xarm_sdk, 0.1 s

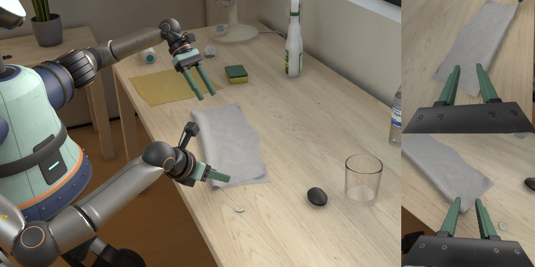R 487 171 40, 21 75 -62, 96 -27 0, 32. L 302 497 78, 63 -29 -71, -41 -91 1, 36. Camera 945 -752 745, -41 76 -50, 90 44 -7
right.set_servo_cartesian([487.4, 170.9, 39.7, -179.9, -51.4, 74.4])
right.set_gripper_position(341)
left.set_servo_cartesian([301.6, 497.4, 77.8, 179.3, -44.4, -23.8])
left.set_gripper_position(379)

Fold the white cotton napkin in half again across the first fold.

right.set_servo_cartesian([487.5, 170.8, 39.6, -179.8, -51.4, 74.4])
left.set_servo_cartesian([310.6, 498.0, 82.8, 179.4, -44.5, -23.8])
